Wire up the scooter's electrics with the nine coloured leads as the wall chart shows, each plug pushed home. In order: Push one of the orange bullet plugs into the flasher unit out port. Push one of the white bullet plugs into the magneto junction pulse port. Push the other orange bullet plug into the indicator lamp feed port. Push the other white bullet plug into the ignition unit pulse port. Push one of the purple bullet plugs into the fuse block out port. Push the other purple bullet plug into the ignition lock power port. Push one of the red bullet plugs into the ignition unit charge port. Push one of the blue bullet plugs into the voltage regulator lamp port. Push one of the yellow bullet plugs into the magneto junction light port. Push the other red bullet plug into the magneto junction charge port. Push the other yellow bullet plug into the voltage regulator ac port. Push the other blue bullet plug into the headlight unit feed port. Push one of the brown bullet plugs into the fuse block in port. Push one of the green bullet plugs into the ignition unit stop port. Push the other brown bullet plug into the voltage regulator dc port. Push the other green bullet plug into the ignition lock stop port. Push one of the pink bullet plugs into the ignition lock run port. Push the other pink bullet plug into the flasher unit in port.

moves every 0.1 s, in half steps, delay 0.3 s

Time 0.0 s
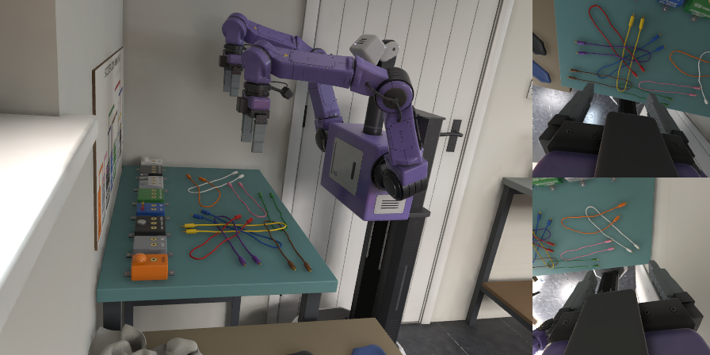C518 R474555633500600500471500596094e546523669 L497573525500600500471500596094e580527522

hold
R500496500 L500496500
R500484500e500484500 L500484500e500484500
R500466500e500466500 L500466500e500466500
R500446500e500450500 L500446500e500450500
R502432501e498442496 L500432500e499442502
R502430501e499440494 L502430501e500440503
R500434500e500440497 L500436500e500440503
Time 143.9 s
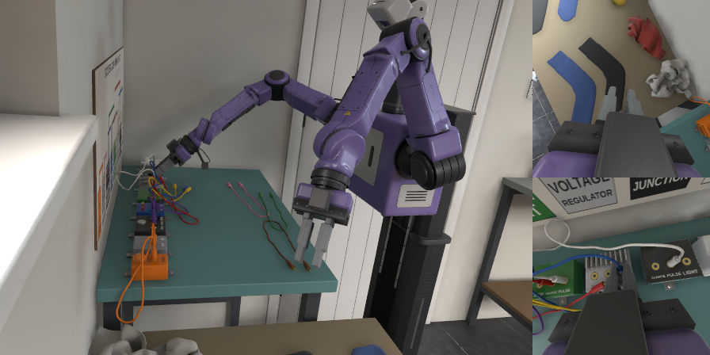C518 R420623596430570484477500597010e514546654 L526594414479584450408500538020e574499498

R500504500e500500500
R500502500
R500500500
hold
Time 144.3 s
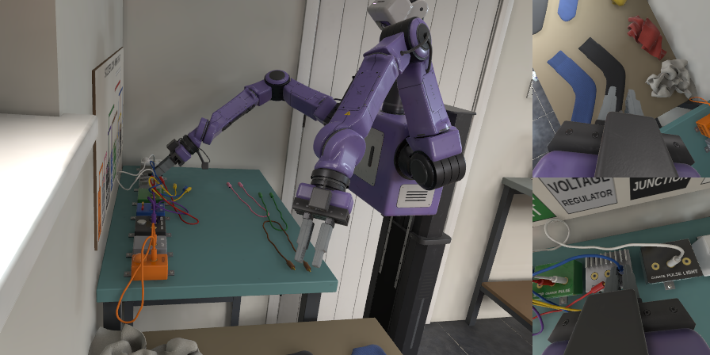C518 R420623596430570484477500597010e514546654 L526594414480584450408500538020e574499498

R500500500500500500510
R500500500500500500506
hold
hold
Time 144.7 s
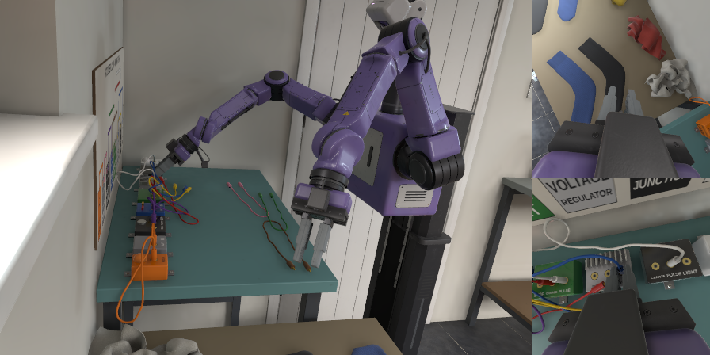C518 R419623596432571484477500597010e514546654 L525594414480584449408501538020e574499498

hold
hold
hold
hold
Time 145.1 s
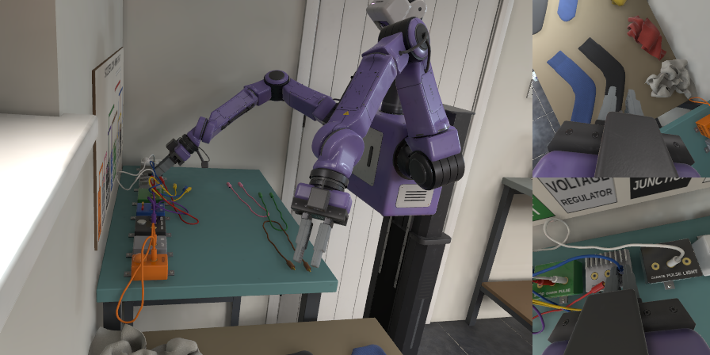C518 R419623596432571484477500597010e514546654 L525594414480584449408501538020e574499498

R503498500
R516484503
R529470506500498497500
R539462509504488485500
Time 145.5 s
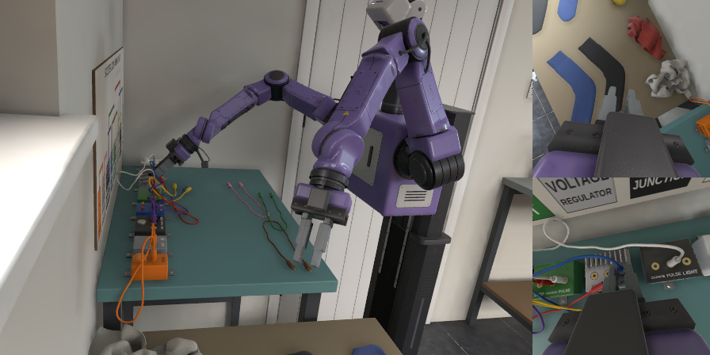C518 R419623596432571484477500597016e514546654 L525594414480584449408501538020e574499498

R542462511509472474500
R539466509514456460500e516480508
R535472505518446453504e501490496
R533476501523438449500e482496478
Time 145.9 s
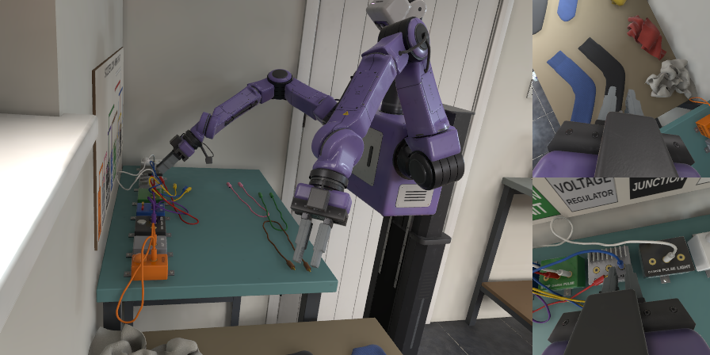C518 R424619597435574483474500597016e517545657 L525594414480584449408501538020e574499498

R532480495527436447500e469492459
R533484491532434451500e457490442
R533488488536434452500
R531494487540434458500
